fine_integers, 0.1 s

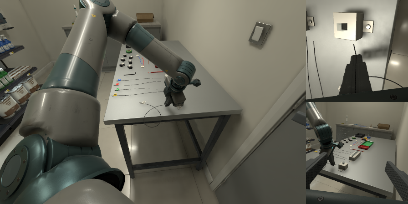R 566 -68 263, 31 94 -9, 95 -32 -6, 128. L 549 371 31, 19 37 -91, -43 -80 -42, 0. Camera 116 59 488, 55 53 -64, 69 -72 0
56551,-6779,26326,-15428,-10448,-13441,12800,54923,37072,3075,-26343,6602,-1370,0

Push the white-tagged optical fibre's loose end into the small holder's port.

56546,-6749,26328,-15424,-10450,-13450,12800,56284,38493,2965,-25612,9198,-2106,91
